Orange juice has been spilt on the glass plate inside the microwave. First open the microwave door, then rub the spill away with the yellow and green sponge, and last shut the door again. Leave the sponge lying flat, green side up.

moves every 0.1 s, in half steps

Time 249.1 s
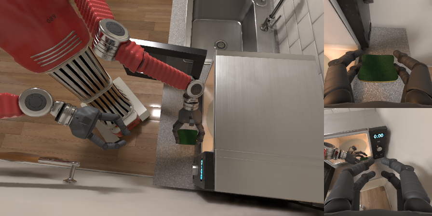C571 R464636271580553472466500406014t518485646i518515646m482515647r482485646e342574275 L519697279495568427400500507069t518543647i518457646m482457646r482543646e454617345

L560480532478450498500
L558480530477450496500
L559480528477450494500e490488497
L563480523479450492500e496492498
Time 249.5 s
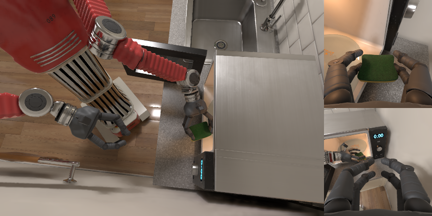C571 R464636271580553472466500406014t518485646i518515646m482515647r482485646e342574275 L535692286529553420406500466069t518543647i518457646m482457646r482543646e452614345

L566484515483452492500m500507500r500493500
L571488506489454493500
L578492492496458496500
L583498485498460498500
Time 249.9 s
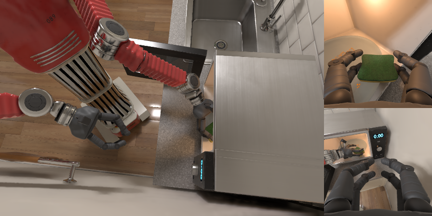C571 R464636271580553472466500406014t518485646i518515646m482515647r482485646e342574275 L552691286556547431422500437069t518543647i518457646m482457647r482543647e453616345

L581500483498464498500
L567510485500472498500r500492500
L539526490500486500500
L512530499500494500500e507548509
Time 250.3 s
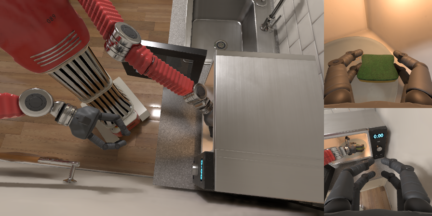C571 R464636271580553472466500406014t518485646i518515646m482515647r482485646e342574275 L565695284566547442434499425069t518543647i518457646m482457646r482543647e461625350

L492516515500496498500r500492499e477524490
L479504528502496500500
L476500537504494504500m500508500
L477500545507492507500
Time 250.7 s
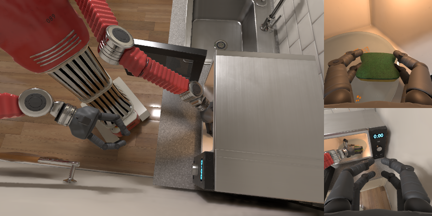C571 R464636271580553472466500406014t518485646i518515646m482515647r482485646e342574275 L561696290568548445437500422069t518543647i518457646m482457647r482543646e456625347

L479500551507490507500
L484500556507486507500
L493500561505482506500
L505500562502480504500
